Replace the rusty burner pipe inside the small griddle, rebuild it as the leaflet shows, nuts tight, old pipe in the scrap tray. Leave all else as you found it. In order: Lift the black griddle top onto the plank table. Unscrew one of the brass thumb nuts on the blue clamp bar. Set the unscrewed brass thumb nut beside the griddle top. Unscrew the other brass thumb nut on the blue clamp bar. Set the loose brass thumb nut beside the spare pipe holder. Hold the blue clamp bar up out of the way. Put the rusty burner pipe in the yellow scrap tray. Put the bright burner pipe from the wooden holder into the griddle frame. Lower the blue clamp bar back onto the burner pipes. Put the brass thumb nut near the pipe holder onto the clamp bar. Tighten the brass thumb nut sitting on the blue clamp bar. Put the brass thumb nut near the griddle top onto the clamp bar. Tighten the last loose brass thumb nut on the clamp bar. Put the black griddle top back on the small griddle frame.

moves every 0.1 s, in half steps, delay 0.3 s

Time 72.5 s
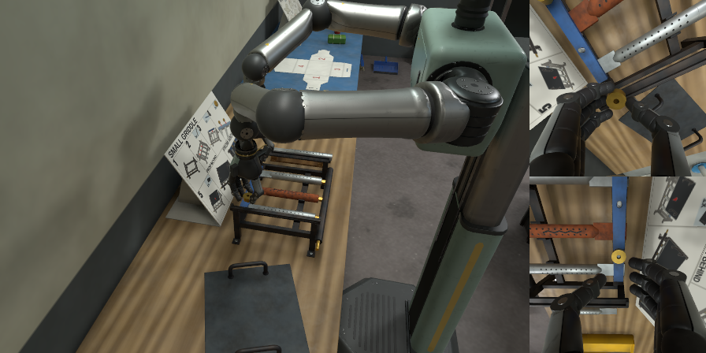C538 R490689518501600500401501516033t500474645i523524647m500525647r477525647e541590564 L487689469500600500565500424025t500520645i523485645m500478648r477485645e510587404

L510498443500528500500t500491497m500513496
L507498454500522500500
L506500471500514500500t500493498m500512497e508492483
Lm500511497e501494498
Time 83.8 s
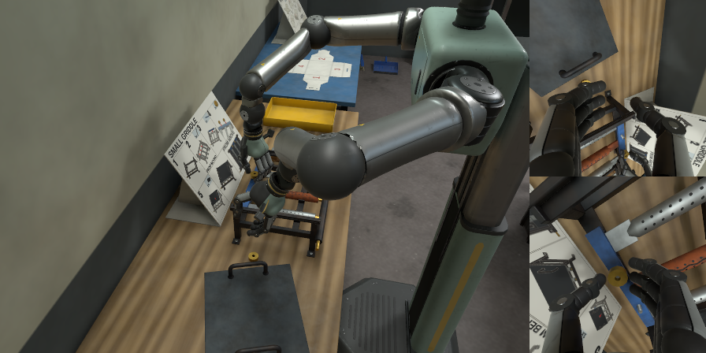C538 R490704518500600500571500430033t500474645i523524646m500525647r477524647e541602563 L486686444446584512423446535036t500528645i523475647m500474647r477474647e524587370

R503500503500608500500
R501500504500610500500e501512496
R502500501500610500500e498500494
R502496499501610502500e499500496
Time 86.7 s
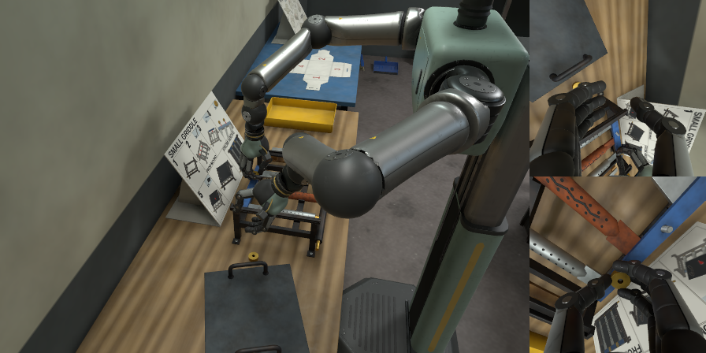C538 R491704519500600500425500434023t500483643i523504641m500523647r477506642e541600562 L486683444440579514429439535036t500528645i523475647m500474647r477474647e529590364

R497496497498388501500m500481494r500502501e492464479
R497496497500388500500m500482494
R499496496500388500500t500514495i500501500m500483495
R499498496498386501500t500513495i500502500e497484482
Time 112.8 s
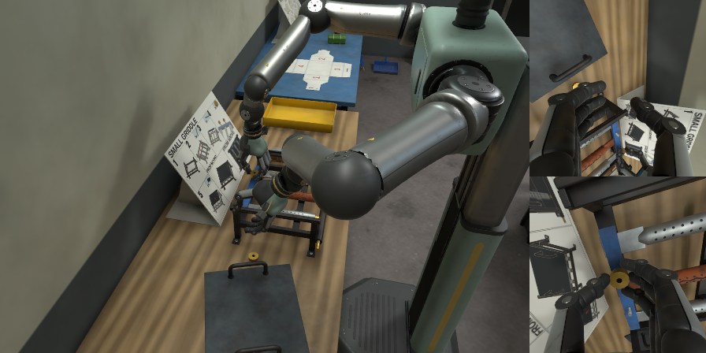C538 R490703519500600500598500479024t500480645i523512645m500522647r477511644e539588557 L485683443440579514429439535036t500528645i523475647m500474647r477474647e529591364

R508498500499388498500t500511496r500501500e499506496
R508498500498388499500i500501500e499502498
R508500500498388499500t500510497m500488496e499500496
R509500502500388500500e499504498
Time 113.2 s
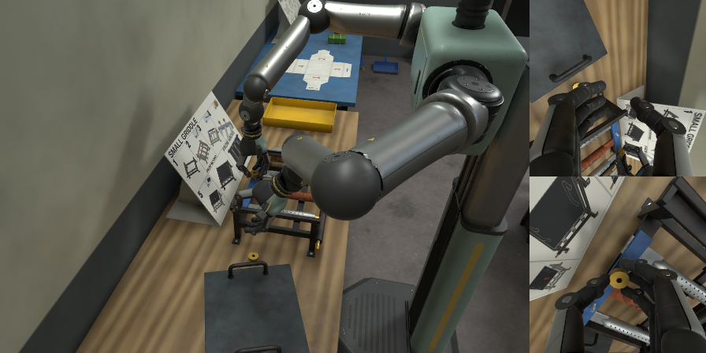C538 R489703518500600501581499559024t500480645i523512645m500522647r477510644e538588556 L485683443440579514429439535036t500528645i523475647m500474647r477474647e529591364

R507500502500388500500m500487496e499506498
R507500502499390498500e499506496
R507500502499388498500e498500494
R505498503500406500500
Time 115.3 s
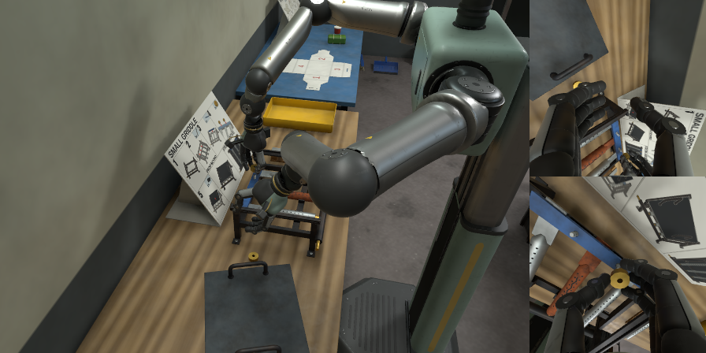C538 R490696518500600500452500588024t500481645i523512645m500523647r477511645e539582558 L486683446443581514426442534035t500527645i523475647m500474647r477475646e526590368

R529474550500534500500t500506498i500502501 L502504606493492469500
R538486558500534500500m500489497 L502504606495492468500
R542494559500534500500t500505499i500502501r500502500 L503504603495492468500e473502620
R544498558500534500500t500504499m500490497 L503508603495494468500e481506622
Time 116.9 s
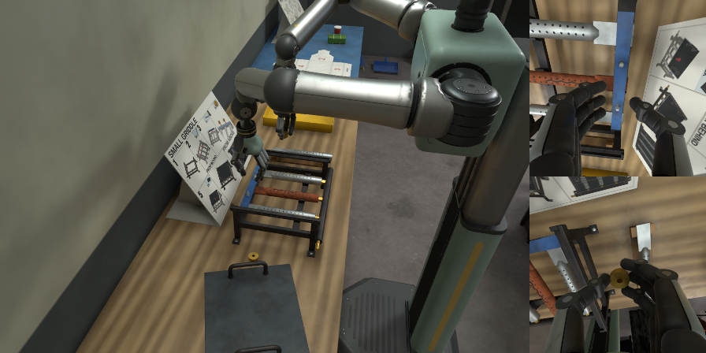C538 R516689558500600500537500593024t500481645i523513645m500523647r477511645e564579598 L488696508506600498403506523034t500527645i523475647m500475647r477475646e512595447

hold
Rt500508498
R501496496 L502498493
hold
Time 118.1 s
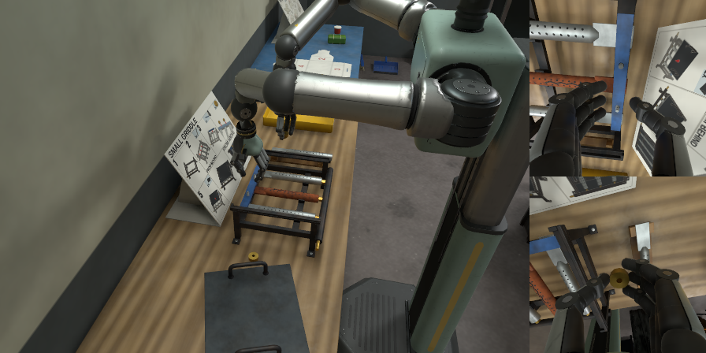C538 R516689558501600500545499589025t500480645i523515645m500523647r477514645e565580598 L488697507506600498403506523033t500526645i523475647m500475647r477476646e512595446

R503498497500594500500i500497499r500497499e501514504 L504536499
R503498497502594499500t500510497m500488497 L501524498
R501496496502594499500t500508497i500500501r500499500 L501518496
R501498498500592500500t500506498i500501501m500489497r500501500 L501514496
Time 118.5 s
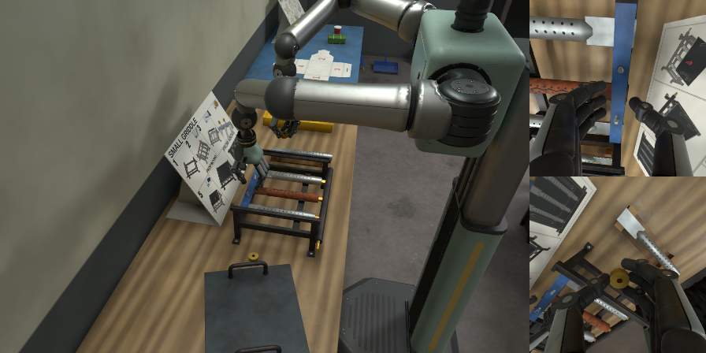C538 R516689558500600500592500540024t500481645i523513645m500523647r477512645e566583600 L488706508506600498403506524033t500526645i523475647m500476647r477476646e513601449

R501498498501564502500t500504499i500502501m500490497r500502501 L503510497
Rt500503499i500502500m500491497r500503501
R501498498500504500500t500502499i500503500
Rm500492498
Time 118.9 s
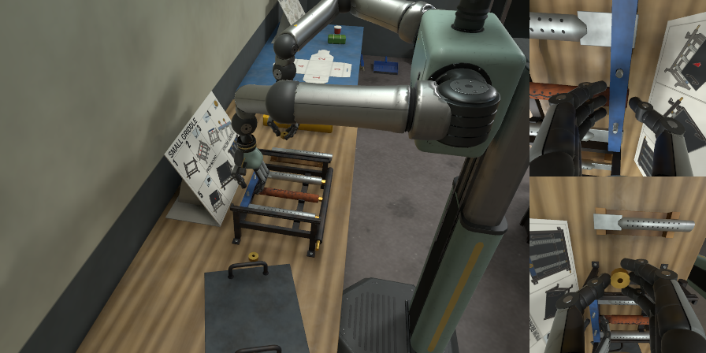C538 R516689558500600499598500482024t500481645i523513645m500523648r477512645e566586601 L488708508506600498403506524033t500526645i523475647m500476646r477476646e513602450

Rt500505498i500501500m500490497 Lt500499500i500501500
Rt500509498i500498500m500489497r500498500 Lt500495500i500505500m500503501r500504500
Rt500513496i500495499m500487496r500496499 Li500508500m500507501r500508500
Rt500514495m500486496r500495498 Lt500495500i500505500m500510501r500505500
Rt500511496i500498499m500488496r500498499 Lt500495500i500505500m500505500r500505500
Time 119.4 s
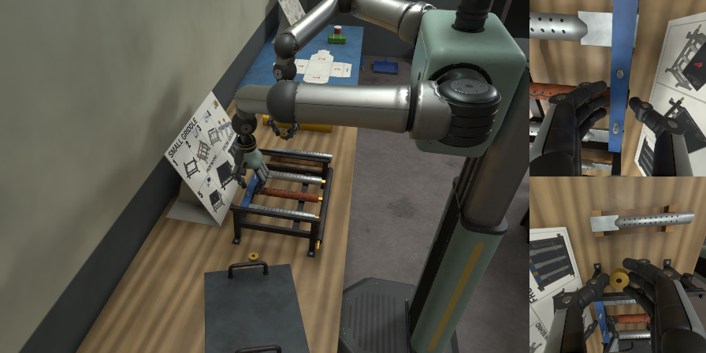C538 R516689558500600499597500477025t500479645i523516646m500522647r477514646e567587601 L488708508506600498403507524032t500526645i523476647m500476646r477476646e513603450

Rt500507498i500501500m500489497r500501500 Lt500500499i500505500m500506500r500504500
Rt500504499i500503501m500490497r500503501 Li500501500m500506500
Rt500503499i500503501r500503501 Lr500499500
Rt500503499i500503501m500491498r500503501 Lr500499500
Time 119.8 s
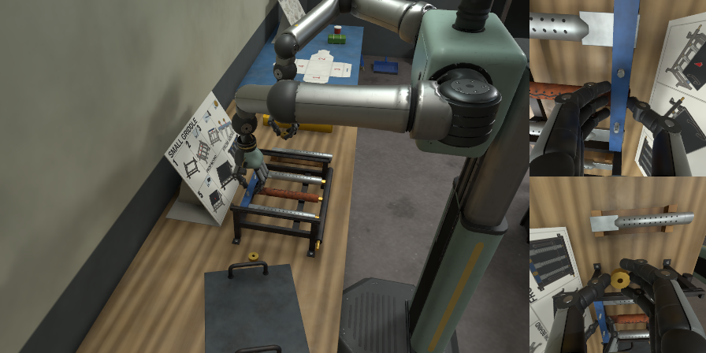C538 R516689558500600499597500477024t500482645i523512645m500523648r477511645e567587601 L488708508507600498403507524025t500522645i523482647m500479647r477482646e513603450

Rt500502499m500492498 Lt500496499i500504499m500503499r500503499
Rt500504499m500491498 Lt500479492i500513496m500512496r500513496
Rt500505498i500499500m500489497r500499500 Lt500465481i500521491m500521492r500521491
R501500498t500507498 Lt500461475i500525488m500522491r500524489
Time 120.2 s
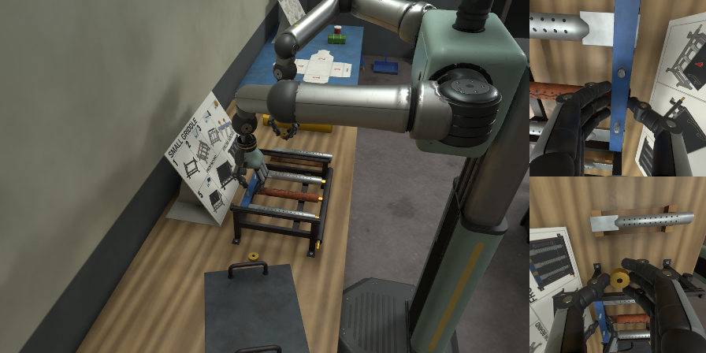C538 R516689558500600499597500477025t500480645i523515646m500523648r477514646e567587601 L488708508507600498403507524025t500523645i523482647m500480647r477483647e513603450

R501514498 Lt500462476r500524489
R501534498m500491497e490512493 Lr500525489
R501556498t500506498 L501496498i500526488
R499574498t500505499i500501500m500492498 L501488498
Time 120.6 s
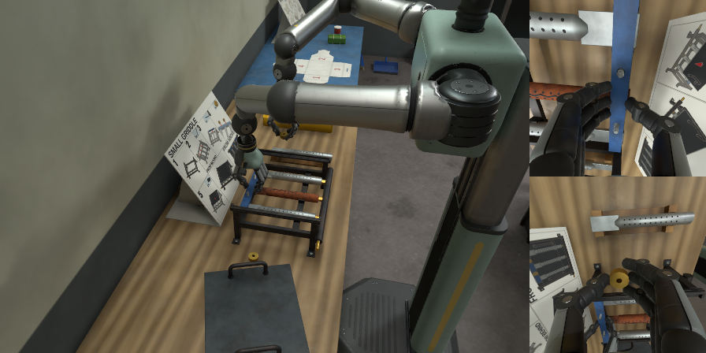C538 R516690558500600499597500477025t500480645i523515646m500522648r477514646e566588601 L488709508506600498403507524017t500519643i523484647m500484645r477484646e513603450

R501586498t500504499r500501500 L501478498
R503586497 L501468498
R505580494 L501452498
R503572497 L501432498
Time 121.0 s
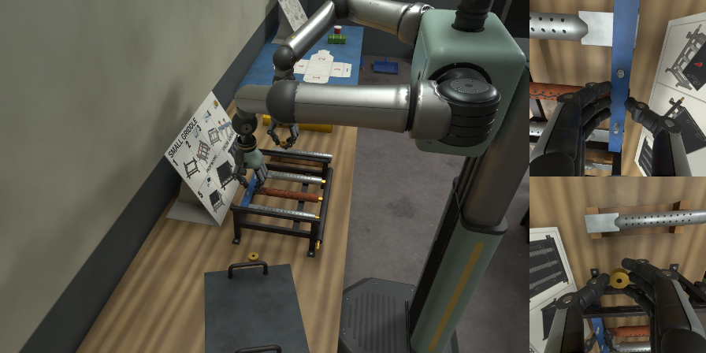C538 R516702558501600500597499477025t500480645i523514646m500522648r477513646e564593600 L488708508506600498403506524017t500519643i523484647m500484645r477484646e513602449

R501552498 L497418484
R501532498 L493418462e491446463
R503522497m500491497e490512488 L485442434e490446445
R503514497 L480474410e489464428
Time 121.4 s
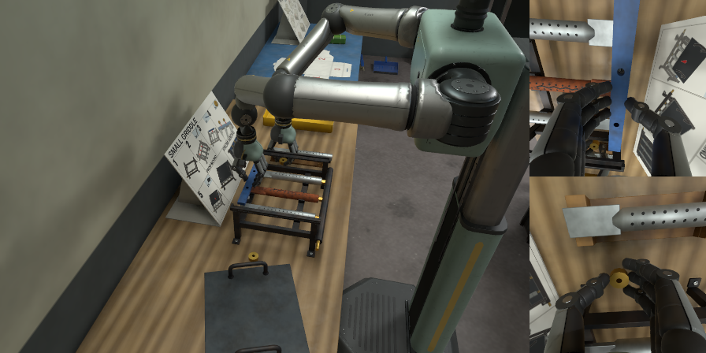C538 R516721558501600500597499477025t500479645i523515646m500522648r477514646e561605596 L488697508506600498403506524017t500519643i523484647m500484645r477484647e511594445

R501506498 L475492395e490486424
Rt500505498m500492498 L474496397e493492421
R501500498t500506498m500491497r500499500 L474496397e498494428
Ri500499500m500490497 L476496397499500498500e502494429
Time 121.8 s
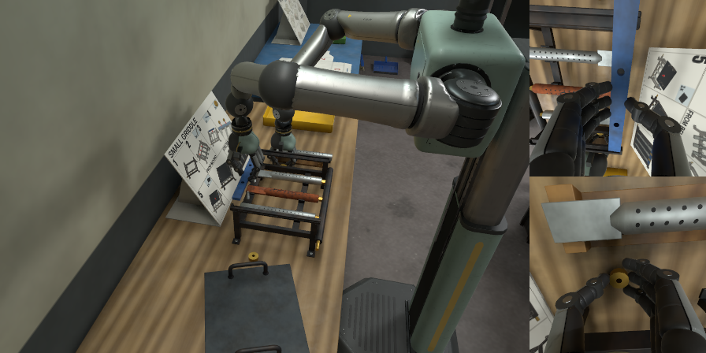C538 R516726558500600500597500477025t500479646i523515646m500522647r477514646e560607595 L483687492505600498403506524017t500519643i523484647m500484645r477484647e509585429

Rt500508498m500489497r500498500 L477494398t500463477m500520492r500526488e506490434
Ri500498500 L475496399
Rm500490498 L473494402
Rt500506498i500500499m500491498 L476496403
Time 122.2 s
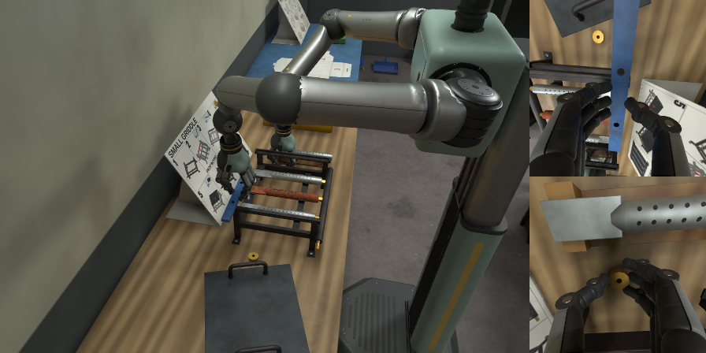C538 R515726558500600500597500477025t500480645i523515646m500522647r477514646e560607595 L477687470506600498403507524017t500519643i523484647m500484645r477484647e509583412

Rt500504499i500501500r500501500 L480496416
Ri500502500m500492498r500502500 L485496436
Rt500503499i500502501m500493498 L494494464
Ri500502501r500502500
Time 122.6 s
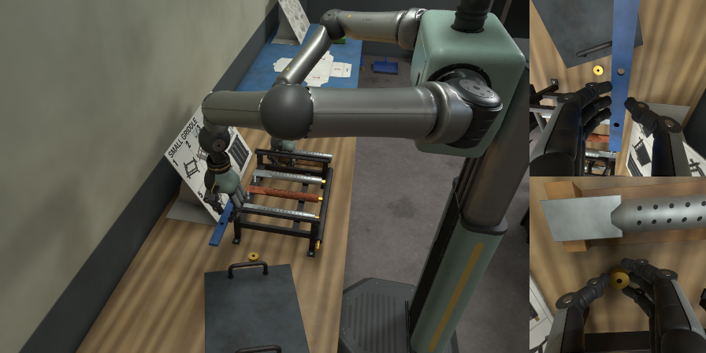C538 R515726558500600500597500477025t500480645i523514645m500522648r477512646e560607595 L472687451507600499403507524017t500519643i523484647m500484646r477484647e511582401

Rt500504499 L502496501
Rt500506498i500499500m500491497r500499500
Rt500507498m500490497 L502496499
hold
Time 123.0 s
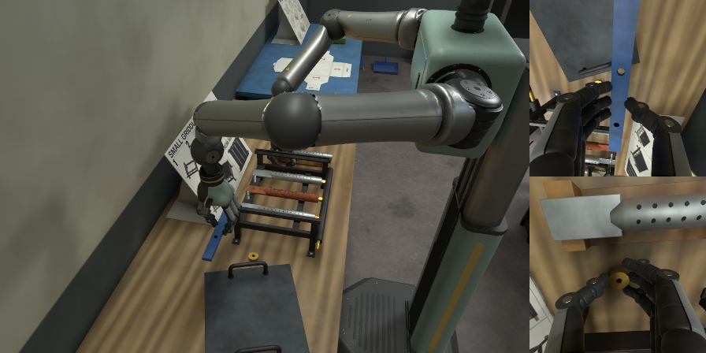C538 R516726558500600500597500477025t500479645i523516646m500522647r477514646e560607594 L470687442507600499403507524017t500519643i523484647m500484646r477484647e513582396

Rt500507498m500491498
L502494501
Rt500506498m500492498
Rt500505499r500501500
Rt500504499i500501500 L502496501
Rm500492498
Rt500502499m500495499
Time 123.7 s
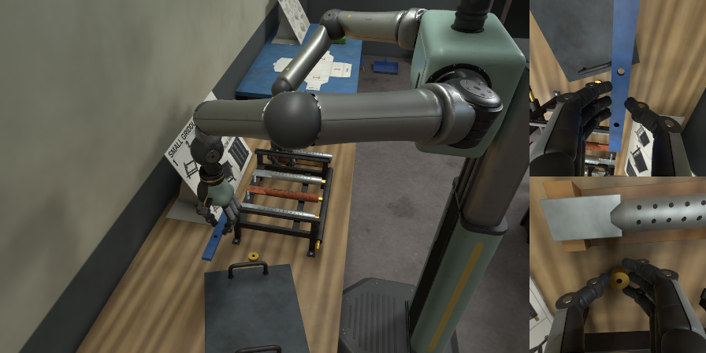C538 R515726558500600500597500477025t500480645i523515646m500522647r477514646e560607594 L469687442507600498403507524017t500519643i523484647m500484646r477484647e513582396

Rt500501500i500499500m500499500
Rt500499500i500499500m500501500
Ri500501500 Lt500463478r500526487
Rt500499500m500501500r500501500
Rt500499500i500502500m500501500r500502500
Rt500496500i500505500m500504500r500505500
Rt500494499i500509500m500506499r500510500
Rm500504499
Rm500500499
Rm500498500r500503501
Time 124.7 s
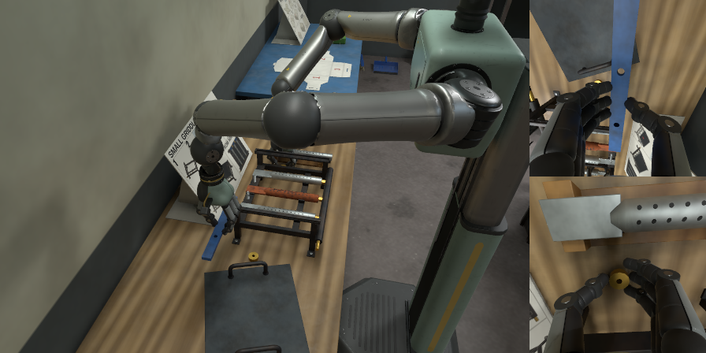C538 R515726558500600500597500477030t500477646i523517646m500525648r477516646e560607594 L469687442507600498403507524017t500519643i523484647m500484646r477484646e513582396

Rr500502501
R502490501i500501500
R502470501m500499500
R502444499
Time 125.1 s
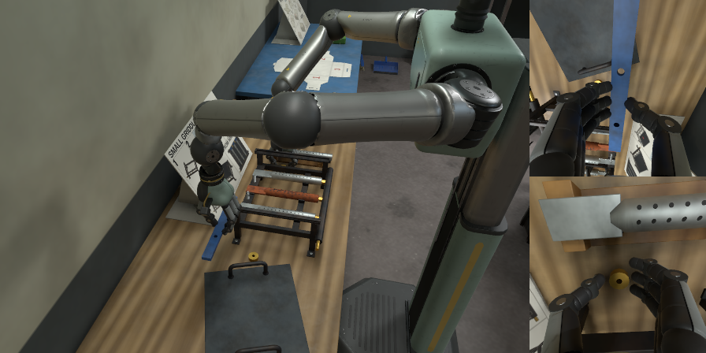C538 R515726558500600500597500477037t500472645i523525646m500527647r477525646e560607594 L469687442507600498403507524017t500519643i523484647m500484646r477484646e513582396

R502420499
R502410501502494499500
R502416499505482503500
R502428499507470504500
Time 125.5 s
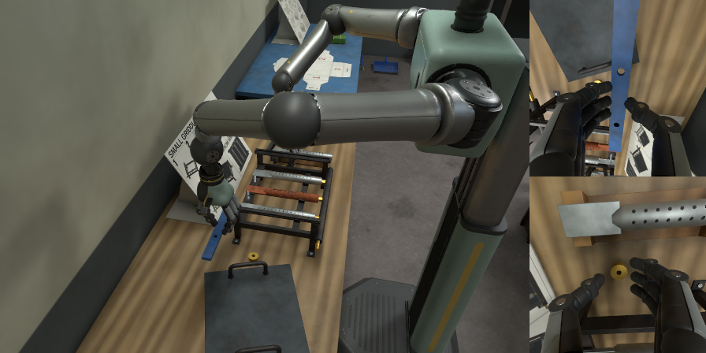C538 R515718558500600500597500477037t500472645i523526646m500526647r477526647e561603596 L469687442507600498403507524017t500519643i523484647m500484646r477484646e513582396

R502432499509464504500
R503434495509464504500
R503442489507464504500
R500454479507464504500e489462484 Li500526487m500519492r500527486
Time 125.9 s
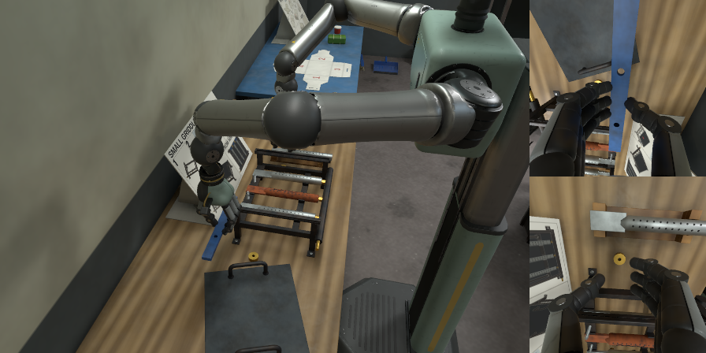C538 R515699558497600504600503497037t500472645i523526646m500526647r477526647e564590599 L469687442507600498403507524017t500519643i523484647m500484646r477485646e513582396

R499466469507466504500
R500476456507466504500
R499486446508464506500
R499494438508464506500
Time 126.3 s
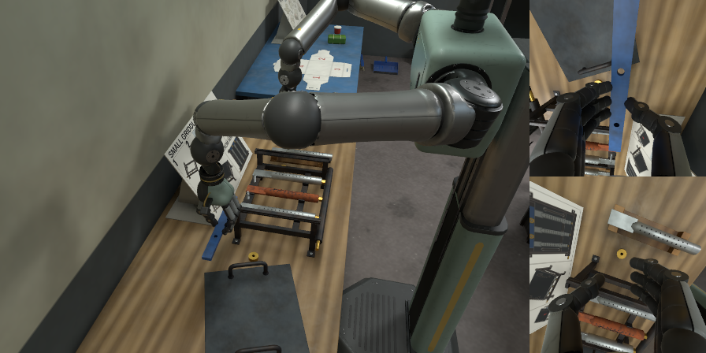C538 R515688553492599509597506524037t500472645i523526646m500526647r477526647e563582597 L469687442507600498403507524017t500519643i523484647m500484646r477485646e513582396

R499498434508464506500
R500500435507466504500
R500500435507466504500
R497498434508464506500
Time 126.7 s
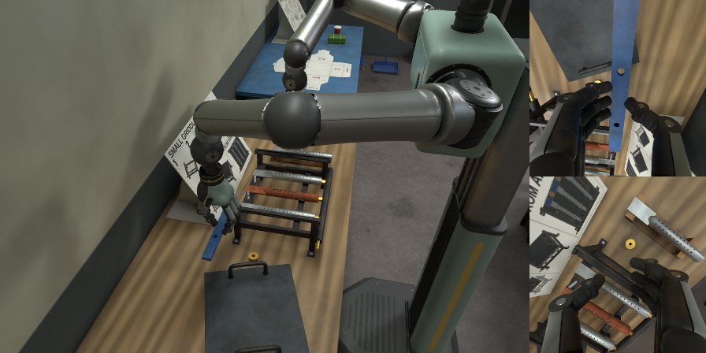C538 R514687542486598511588508546037t500472645i523526646m500526647r477526647e557581591 L469687442507600498403507524017t500519643i523484646m500484646r477485646e513582396

R497498434508464506500
R498500436508464506500e469494438
R500506435508466506500
R499510438508464506500
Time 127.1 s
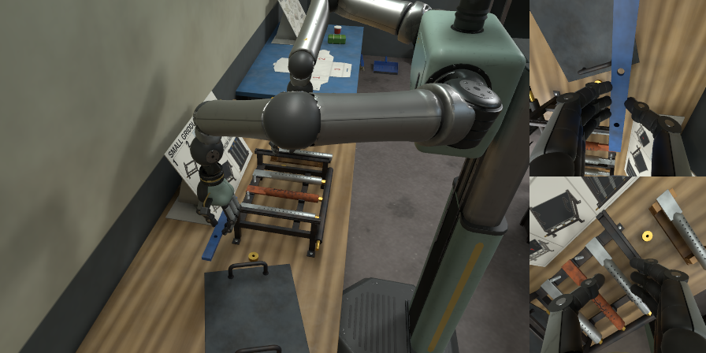C538 R513687528479597513572507569037t500472645i523526646m500526647r477526647e549580580 L469687442507600498403507524017t500519643i523484646m500484646r477485646e513582396

R500516442507464504500
R499522446507466504500
R500526450506468505500
R500526456506470505500
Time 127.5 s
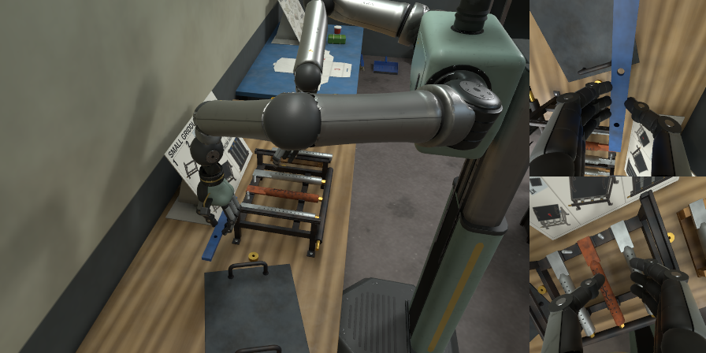C538 R512689514472595512551504586037t500472645i523526646m500526647r477526647e543580566 L469687442507600498403507524017t500519643i523484646m500484646r477485646e513583396

R503522466506476505500
R504514478503484503500
R502504491501492502500
hold
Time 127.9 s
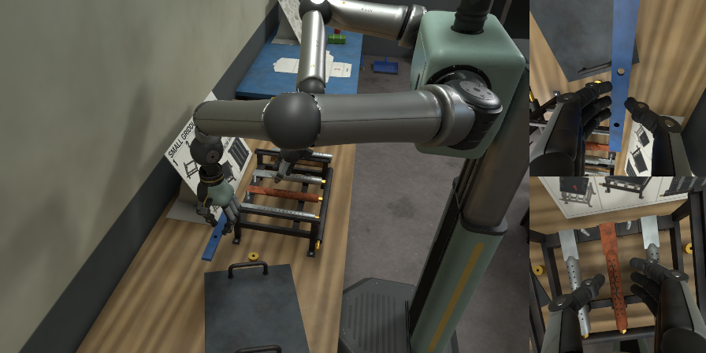C538 R511695502466593510528500596037t500472645i523526646m500526647r477526647e538584554 L469687442507600498403507524017t500519643i523484646m500484646r477485646e513583396

hold
hold
hold
hold
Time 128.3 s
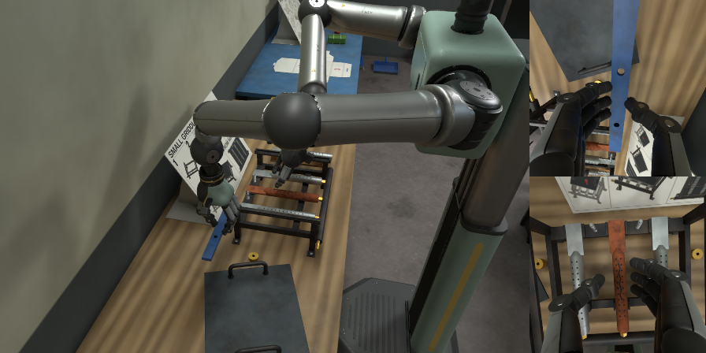C538 R511696501465593509524500597037t500472645i523526646m500526647r477526647e538585553 L469687442507600498403507524017t500519643i523484646m500484646r477485646e513583396

R505498503
R506500505
Lt500464479i500527487m500519493r500528485
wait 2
R502514501
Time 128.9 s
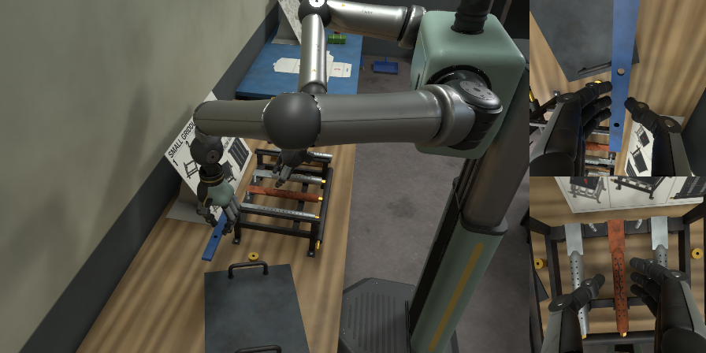C538 R511696501465593509524500597037t500472645i523526646m500526647r477526647e538585553 L469687442507600498403507524017t500519643i523484646m500484646r477485646e513583396

R502532501
R502542501
R502544501
R504538501
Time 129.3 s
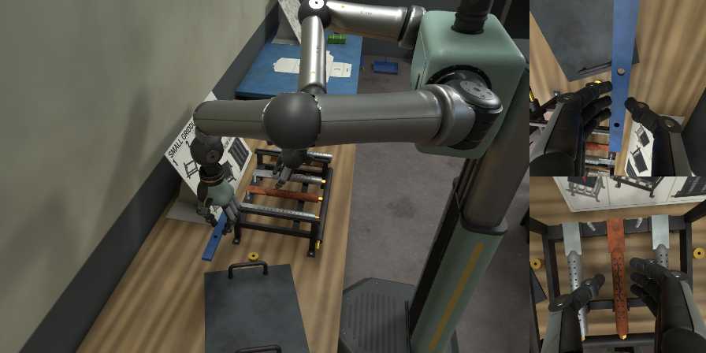C538 R511699501465593509525500597037t500472645i523526646m500526647r477526647e538586553 L469687442507600498403507524017t500519643i523484646m500484646r477485646e513583396

R504530501
R504524501
R502520501
R502510501
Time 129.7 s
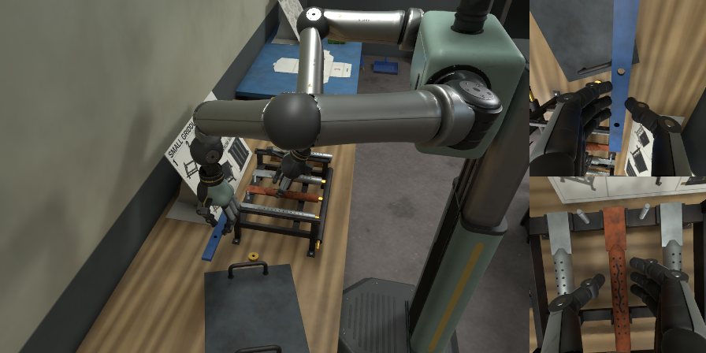C538 R511707501465593509525500597037t500472645i523526646m500526647r477526647e537593552 L469687442507600498403507524017t500519643i523484646m500484646r477485646e513583396

hold
hold
R502498501
Rt500501501i500499501m500498500r500498500
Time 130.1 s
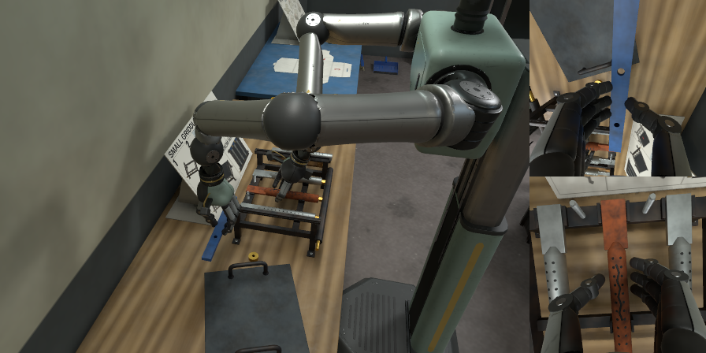C538 R511711501465593509524500597037t500472645i523526646m500526647r477526647e537596551 L469687442507600498403507524017t500519643i523484646m500484646r477485646e513583396

Rt500505501i500496501m500494500r500494500
Rt500508500i500492500m500491500r500491500
Rt500511500i500490500m500494500r500495500
Rt500506500i500494500m500498500r500495500
Rt500501500i500499500m500498500r500499500
Rt500517493i500491496m500489496r500491497
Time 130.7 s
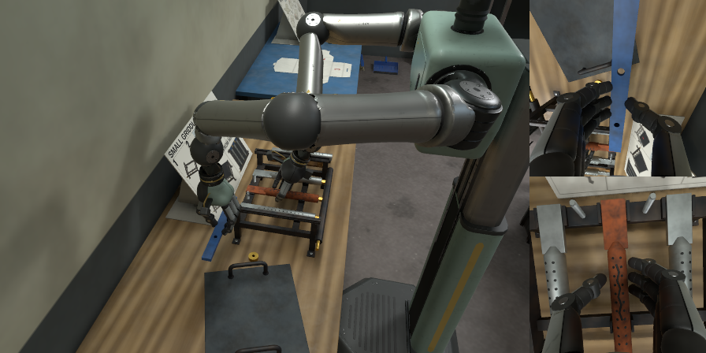C538 R511711501465593509524500597028t500475645i523522647m500522647r477521647e537596551 L469687442507600498403507524017t500519643i523484646m500484646r477485646e513583396

Rt500532482i500482492m500480492r500483493
Rt500540474i500477490m500475489r500478490
R494498502t500539474i500477490
R485498504t500539474i500476490m500474489r500477490
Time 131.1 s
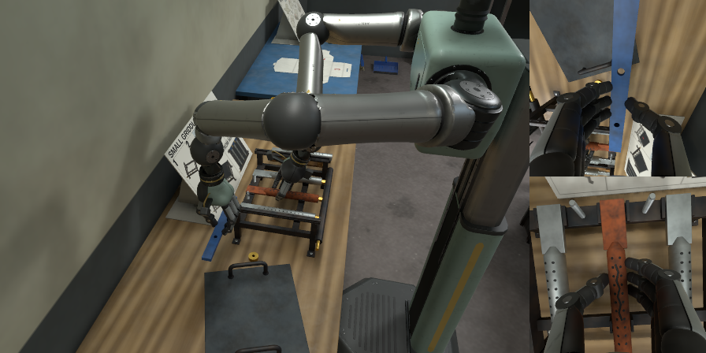C538 R511711501465593509525500597021t500481645i523518646m500519647r477517646e537596551 L469687442507600498403507524017t500519643i523484646m500484646r477485646e513583396

R479498508498500501500
R479496508
R483494507
R485490506
